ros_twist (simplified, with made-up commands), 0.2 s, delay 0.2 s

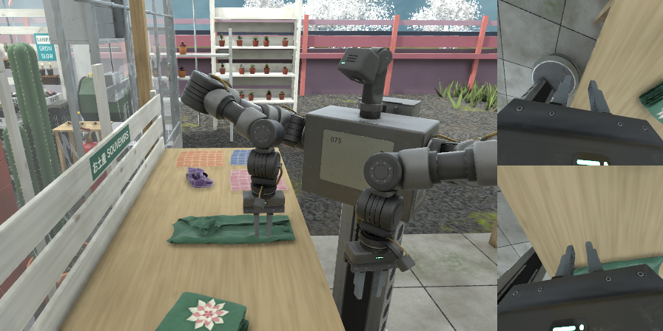R 401 -135 951, -1 0 -100, 68 -74 0, 22. L 439 185 942, 0 0 -100, 74 -67 0, 33. Base. Camera 1107 379 1486, -73 -58 -36, -63 78 0

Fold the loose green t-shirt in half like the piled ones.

right_twist: {linear: {x: 0.000, y: 0.000, z: 0.000}, angular: {x: 0.00, y: 0.00, z: 0.00}}
right_gripper: {position: 0.022}
left_twist: {linear: {x: 0.002, y: -0.004, z: 0.001}, angular: {x: 0.00, y: 0.00, z: 0.00}}
left_gripper: {position: 0.033}
cmd_vel: {linear: {x: -0.053, y: 0.003}, angular: {z: -0.63}}
